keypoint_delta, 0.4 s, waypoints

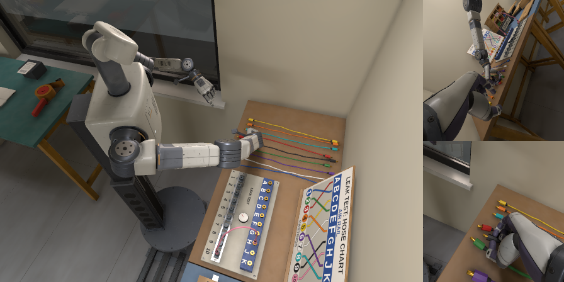R 81 1217 865, -29 95 11, 34 0 94, 2, tips 18 33 105, 19 57 107, 6 44 73, -10 40 65, -21 39 59. L -97 1086 1039, 36 92 -17, -44 32 84, 16, tips 15 -25 124, 15 -69 126, 6 -43 75, -10 -40 66, -21 -40 59. Base. Camera 1203, -7 81 58, 100 8 0

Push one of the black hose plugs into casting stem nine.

R498472497504502505501501496t504527483i506476481m500500496r500500496l501501496 L518500491497500500499500501t500500500i500500500m500500500r500500500l500500500 B500500500
